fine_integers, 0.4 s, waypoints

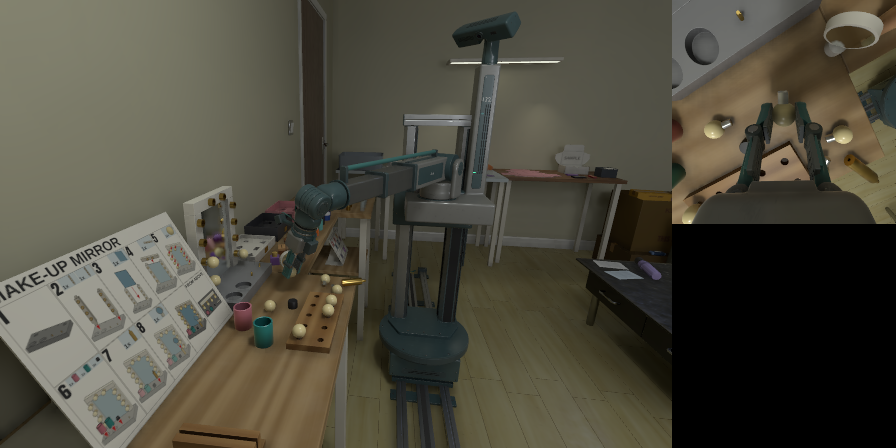R 704 -460 66, -17 -32 -93, -89 46 0, 27. Base. Camera 1605 -189 492, -94 -15 -29, -16 99 1
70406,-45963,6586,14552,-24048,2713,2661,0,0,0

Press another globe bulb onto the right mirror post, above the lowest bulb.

63625,-58136,12271,19452,-20637,3819,0,-2,2,-2
